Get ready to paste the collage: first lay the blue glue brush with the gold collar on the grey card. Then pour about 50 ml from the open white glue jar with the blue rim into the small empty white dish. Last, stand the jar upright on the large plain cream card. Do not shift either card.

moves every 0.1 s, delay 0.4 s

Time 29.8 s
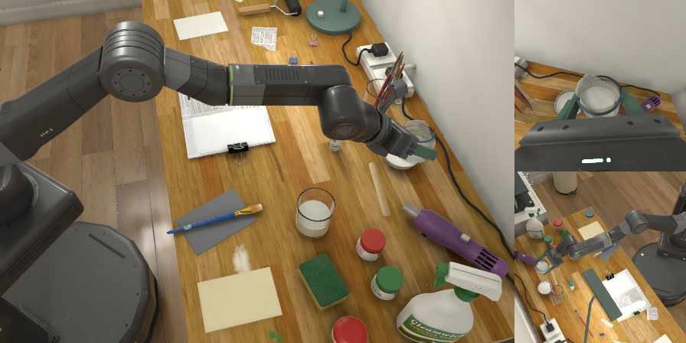C555 R582682392582556514534472410071e444624392

R457499469502500501500
R457499468502500501500
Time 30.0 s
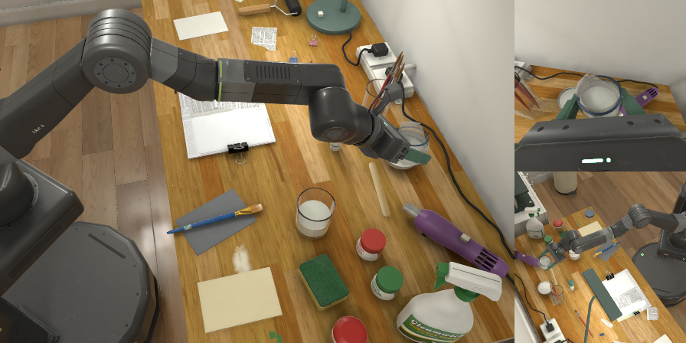C555 R576679387582556515532477408071e440616389

R457499468503500501500
R457499468
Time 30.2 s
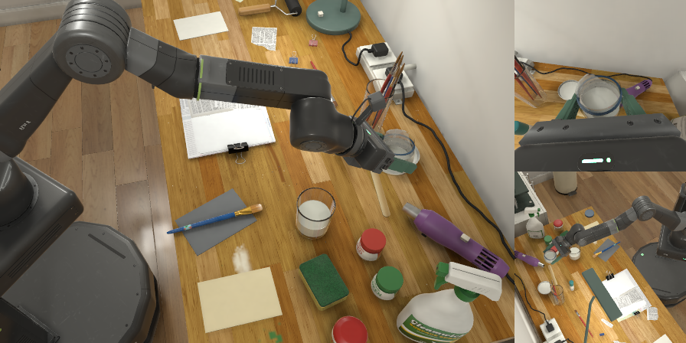C555 R567678381582556515531480407071e434607385

R457499469502500500500
R457499469503500500500
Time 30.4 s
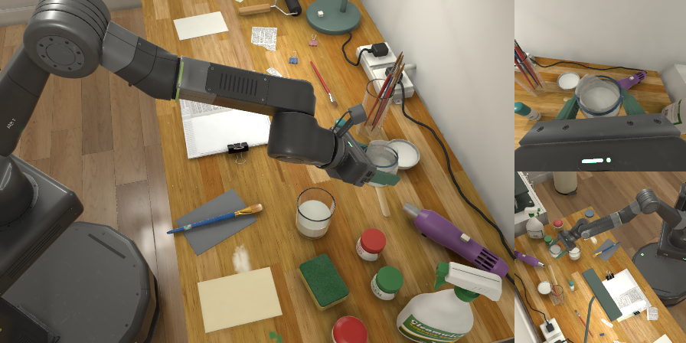C555 R557678374582555516531481407071e428601381

R457499469503499501500
R457499468502499501500
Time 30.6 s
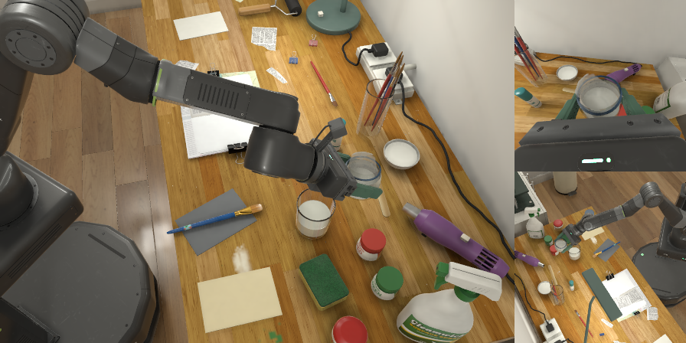C555 R548678367582555517531483406071e422595376

R457499468502500500500
R457499469503500500500
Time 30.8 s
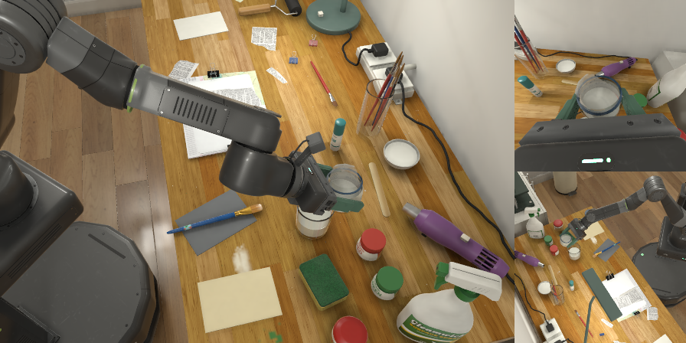C555 R538678360582555517530485406071e416591372

R457500469
R458502469502499501500
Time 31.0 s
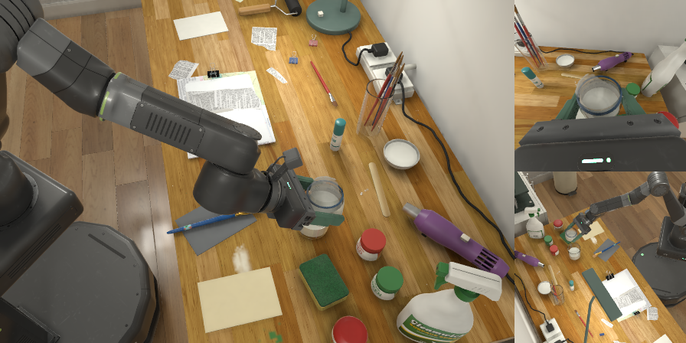C555 R529678353581555519530487406071e411587368

R459506470503500501500
R464518474503500500500
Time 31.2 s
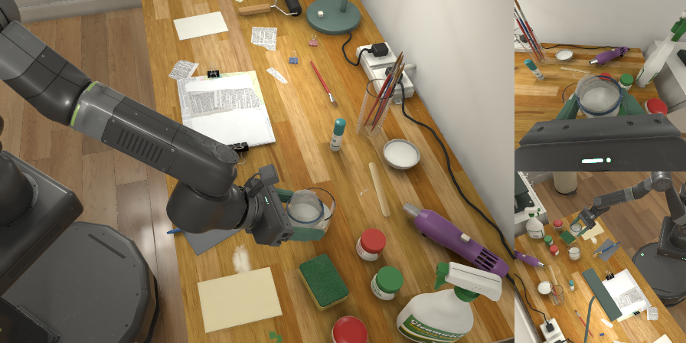C555 R519677346581555519530489405071e405584364

R471531479503500500500
R482542487503500501500
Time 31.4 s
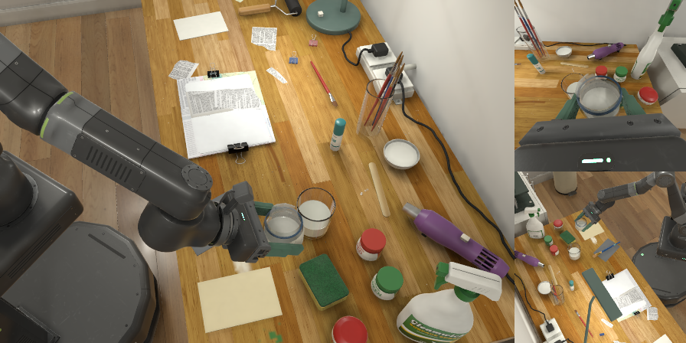C555 R510677339581554520530491405071e400582360

R490547494503500501500
R495544498502500500500
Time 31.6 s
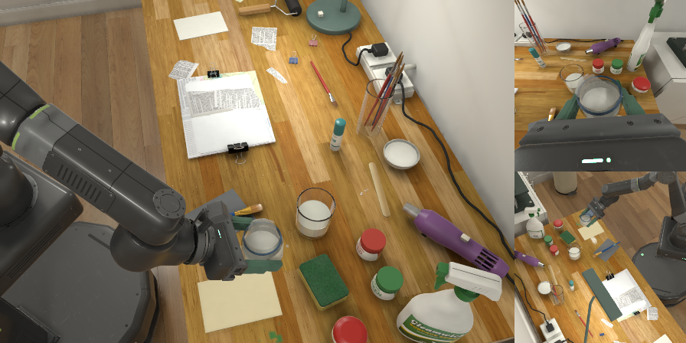C555 R501679332581554522530493405071e396581357

R497538499502500500500
R498528501
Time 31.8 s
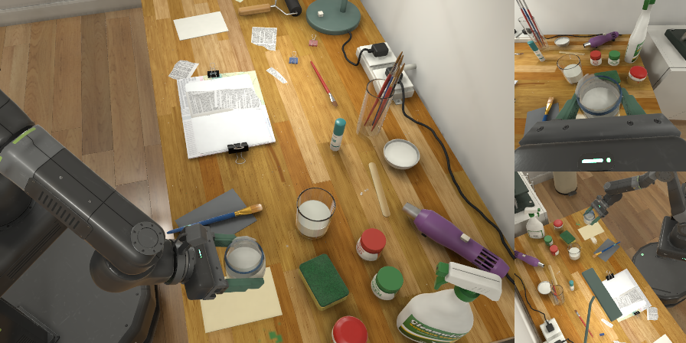C555 R494685327581554523530495405071e397583352

R499520501501500500500
R499515500
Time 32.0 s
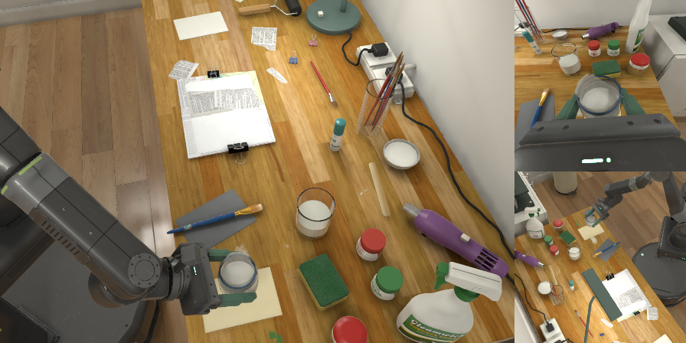C555 R492696326581554524530498405071e401587346

R499511500
R499506501
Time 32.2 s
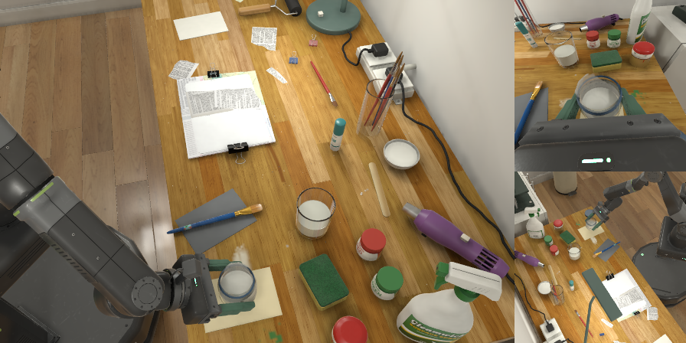C555 R491705325581553525530499405071e405592341

R499502501
hold
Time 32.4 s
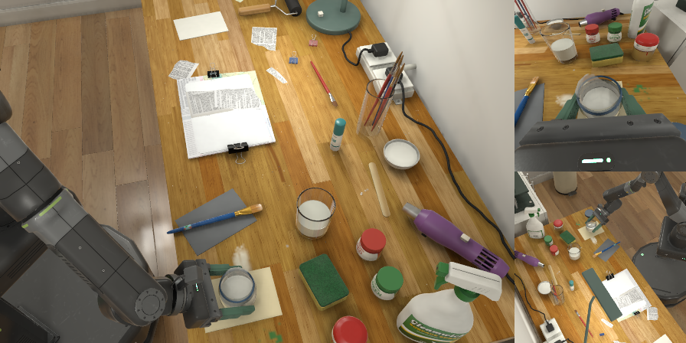C555 R491709325581553525530500405071e408595339

hold
hold
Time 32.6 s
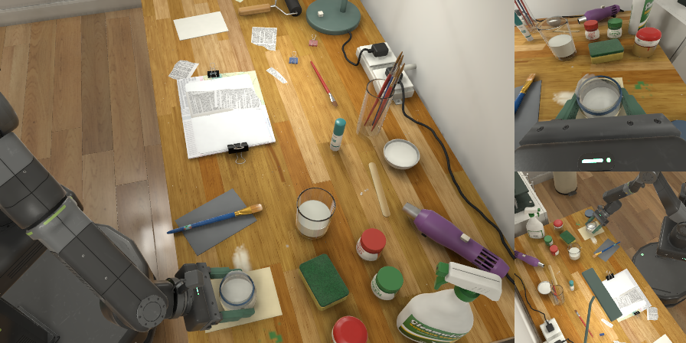C555 R491712325581553526530500405071e409597337

hold
R500500501
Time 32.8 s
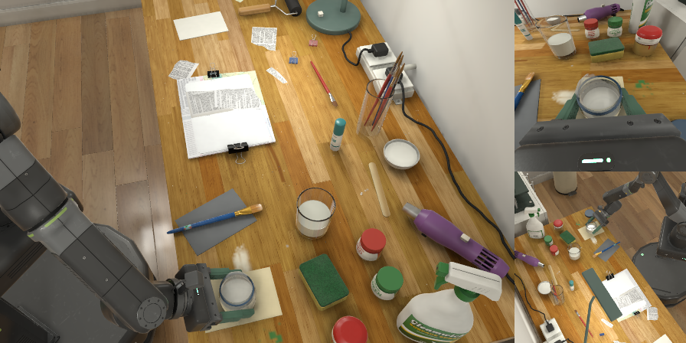C555 R491713325581553526530500405071e409597337

R501500502
hold
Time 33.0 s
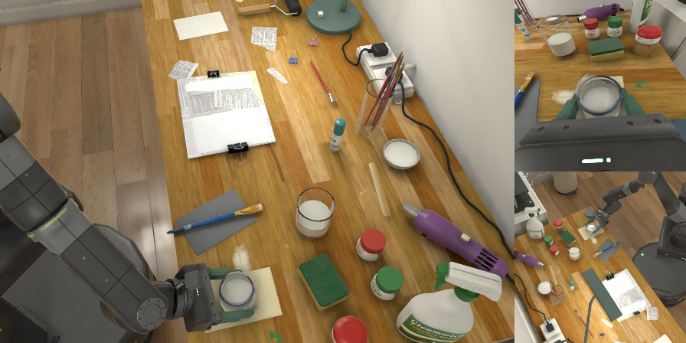C555 R491713325581553526530500405071e409597337

hold
hold
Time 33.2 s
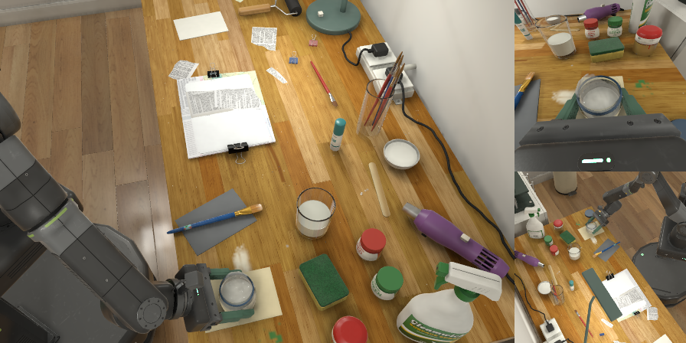C555 R491713325581553526530500405071e409597337

hold
hold
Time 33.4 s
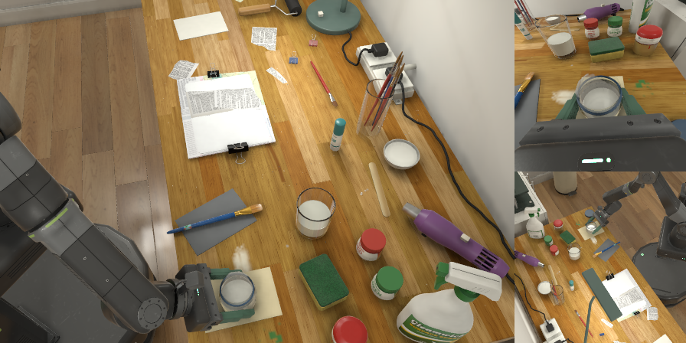C555 R491713325581553526530500405071e410598337

hold
hold
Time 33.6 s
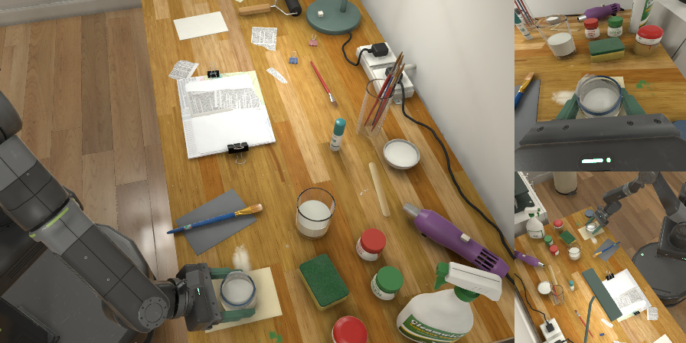C555 R492713326581553525530500405071e410598337

R499500501500500500521
hold
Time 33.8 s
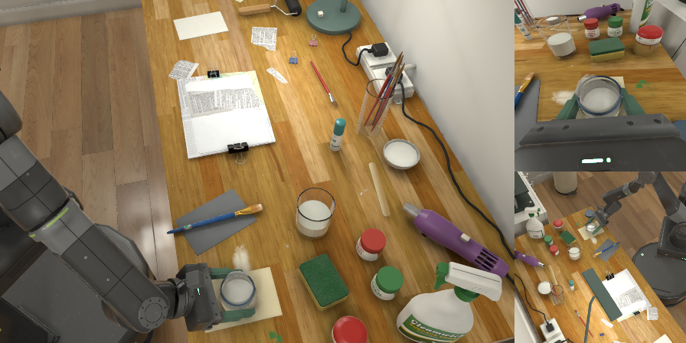C555 R492713326581553526530500405071e410598337

hold
hold
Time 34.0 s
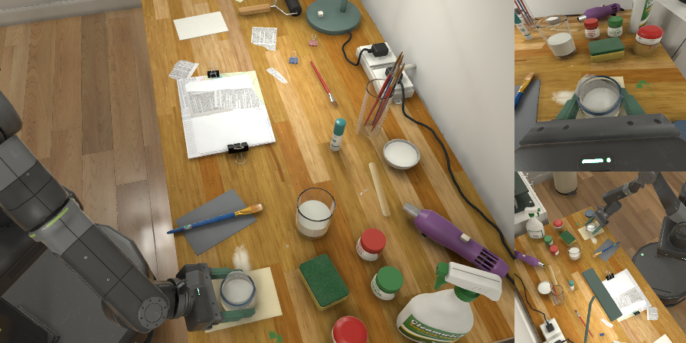C555 R492713326581553526530500405071e410598337

hold
hold
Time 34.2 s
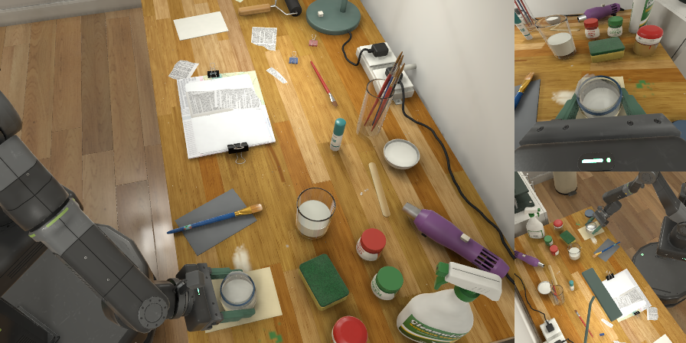C555 R492713326581553526530500405071e410598337

R498497500
R494494499
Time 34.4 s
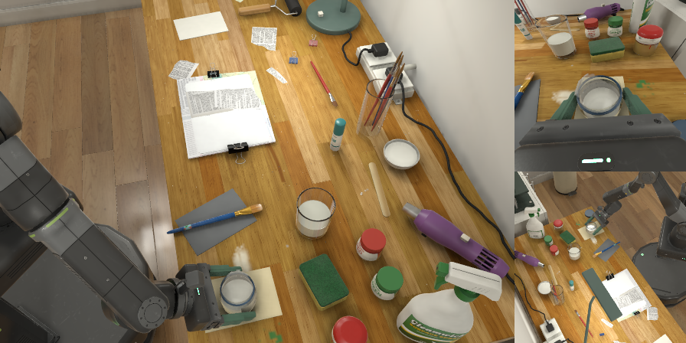C555 R491713326581553526530500405093e410598337

R489489498
R484482496
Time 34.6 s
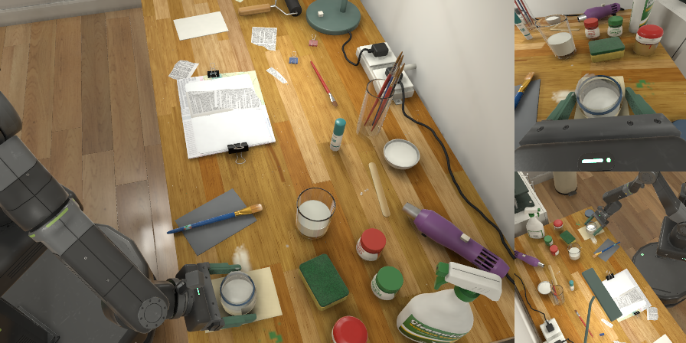C555 R491713326581553526530500405092e410598337

R480475495
R477469494
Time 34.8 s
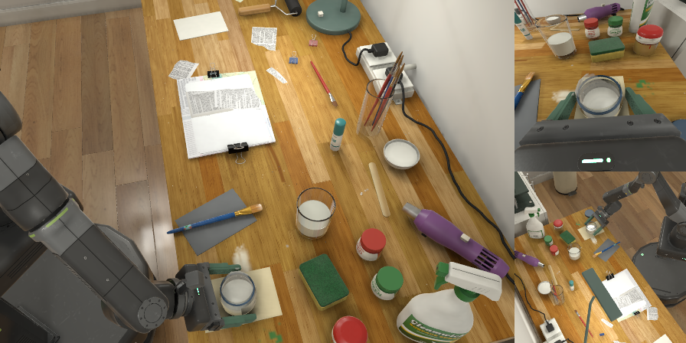C555 R491713325581553526530500405092e410597337

R477468494
R480470494
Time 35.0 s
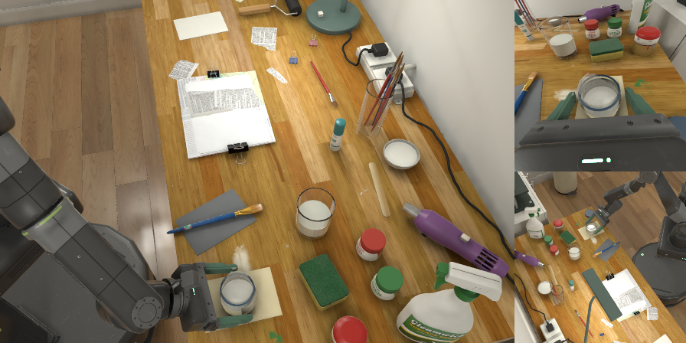C555 R489711325581553525530500405092e407596337

R484477496
R489484498
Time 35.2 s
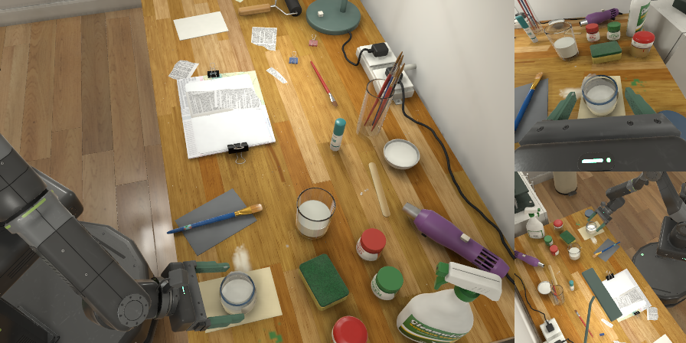C555 R485706323581553525530500405092e403591339

R494491499
R498496500
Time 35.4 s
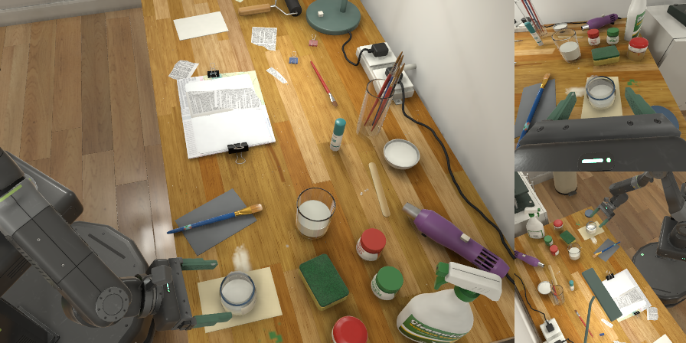C555 R479698322581553525530500405092e396586341

hold
hold
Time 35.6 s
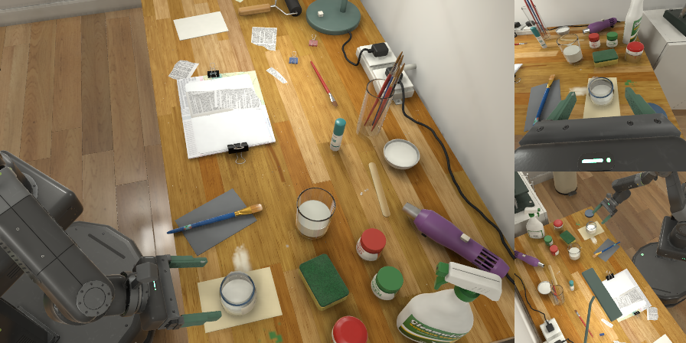C555 R476693321581553525530500405092e392583344

hold
hold
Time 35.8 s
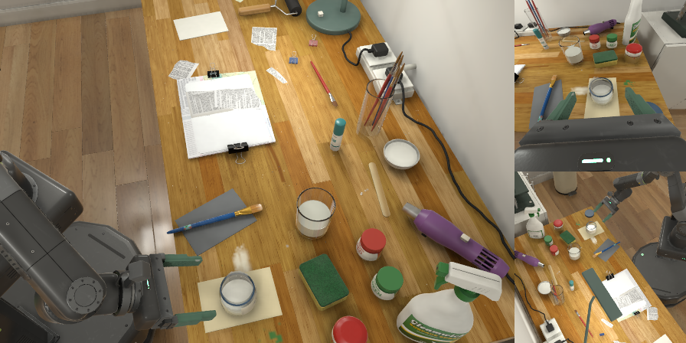C555 R474691320581553526530500405092e390582345

hold
hold
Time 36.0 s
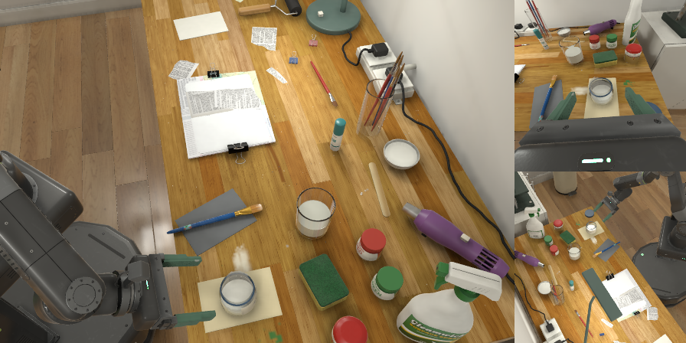C555 R474691320581553526530500405092e390582345

hold
hold
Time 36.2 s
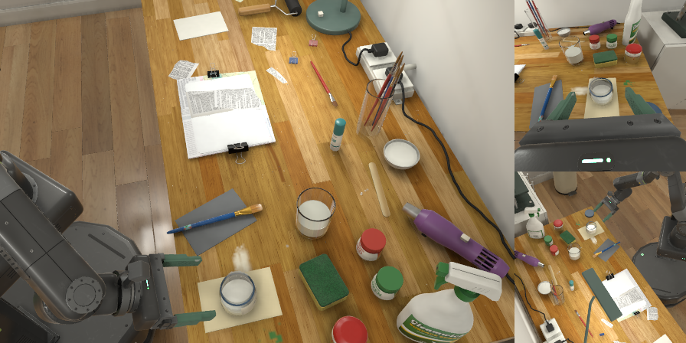C555 R474691320581553526530500405092e390582345

hold
hold
